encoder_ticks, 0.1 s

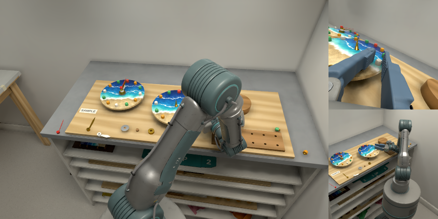R joints 42 33 129 101 84 18, 538 -129 88, 81 58 -4, 58 -81 -1, 21. Torso joints 49. Base. Camera -201 -171 789, 68 19 -71, 21 -98 -5
2523,2425,3515,3202,3004,2249,21,49,0,0,2048

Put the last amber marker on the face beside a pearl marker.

2531,2394,3509,3188,2988,2260,26,49,0,0,2048
